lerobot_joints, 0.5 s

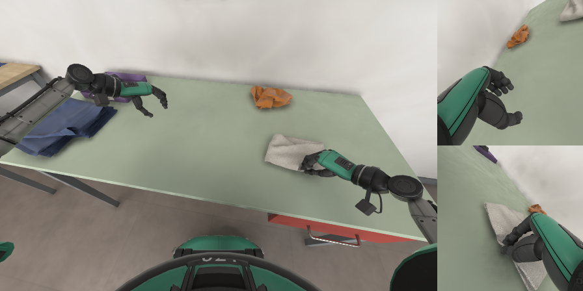R joints -30 36 27 122 86 -49 -52, 384 -316 820, 30 22 -93, 76 54 37, 0, tips 17 38 126, 21 52 126, 9 53 126, -12 44 120, -28 49 109. L joints 54 57 -42 88 100 -57 -42, 578 235 929, 14 -21 -97, -56 79 -25, 47, tips 15 -16 124, 21 -78 126, 4 -78 125, -12 -79 121, -28 -80 109. Torso joints 245. Base. Head 0 46. Camera 132 0 1289, 60 0 -80, 0 -100 0
{"right_j1.pos": -30.4, "right_j2.pos": 35.6, "right_j3.pos": 27.3, "right_j4.pos": 121.6, "right_j5.pos": 85.8, "right_j6.pos": -48.8, "right_j7.pos": -51.5, "right_grip.pos": 0, "right_thumb_x.pos": 17.4, "right_thumb_y.pos": 37.6, "right_thumb_z.pos": 125.7, "right_index_x.pos": 21.3, "right_index_y.pos": 51.6, "right_index_z.pos": 126.0, "right_middle_x.pos": 8.7, "right_middle_y.pos": 52.7, "right_middle_z.pos": 126.2, "right_ring_x.pos": -12.0, "right_ring_y.pos": 44.1, "right_ring_z.pos": 119.9, "right_little_x.pos": -27.8, "right_little_y.pos": 49.4, "right_little_z.pos": 109.0, "left_j1.pos": 53.6, "left_j2.pos": 56.5, "left_j3.pos": -42.2, "left_j4.pos": 88.1, "left_j5.pos": 99.5, "left_j6.pos": -56.8, "left_j7.pos": -42.3, "left_grip.pos": 49, "left_thumb_x.pos": 15.2, "left_thumb_y.pos": -15.9, "left_thumb_z.pos": 124.4, "left_index_x.pos": 20.8, "left_index_y.pos": -77.7, "left_index_z.pos": 125.6, "left_middle_x.pos": 3.9, "left_middle_y.pos": -77.6, "left_middle_z.pos": 125.3, "left_ring_x.pos": -12.2, "left_ring_y.pos": -78.7, "left_ring_z.pos": 121.2, "left_little_x.pos": -28.0, "left_little_y.pos": -80.3, "left_little_z.pos": 109.3, "t1.pos": 245.2, "forward.pos": 0.0, "left.pos": 0.0, "turn_left.pos": 0.0, "pan.pos": 0.0, "tilt.pos": 45.7}

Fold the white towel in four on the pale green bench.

{"right_j1.pos": -28.6, "right_j2.pos": 37.5, "right_j3.pos": 32.1, "right_j4.pos": 119.0, "right_j5.pos": 93.9, "right_j6.pos": -54.6, "right_j7.pos": -55.8, "right_grip.pos": 0, "right_thumb_x.pos": 21.6, "right_thumb_y.pos": 84.4, "right_thumb_z.pos": 97.7, "right_index_x.pos": 18.4, "right_index_y.pos": 25.2, "right_index_z.pos": 112.4, "right_middle_x.pos": 4.6, "right_middle_y.pos": 37.9, "right_middle_z.pos": 118.2, "right_ring_x.pos": -11.6, "right_ring_y.pos": 41.8, "right_ring_z.pos": 119.0, "right_little_x.pos": -27.8, "right_little_y.pos": 49.4, "right_little_z.pos": 109.0, "left_j1.pos": 53.6, "left_j2.pos": 56.5, "left_j3.pos": -42.2, "left_j4.pos": 88.0, "left_j5.pos": 99.5, "left_j6.pos": -56.8, "left_j7.pos": -42.3, "left_grip.pos": 49, "left_thumb_x.pos": 15.2, "left_thumb_y.pos": -16.3, "left_thumb_z.pos": 124.3, "left_index_x.pos": 21.0, "left_index_y.pos": -78.3, "left_index_z.pos": 125.8, "left_middle_x.pos": 3.9, "left_middle_y.pos": -77.6, "left_middle_z.pos": 125.3, "left_ring_x.pos": -12.1, "left_ring_y.pos": -78.7, "left_ring_z.pos": 121.2, "left_little_x.pos": -27.9, "left_little_y.pos": -80.3, "left_little_z.pos": 109.3, "t1.pos": 245.2, "forward.pos": 0.0, "left.pos": 0.0, "turn_left.pos": 0.0, "pan.pos": 0.0, "tilt.pos": 45.7}
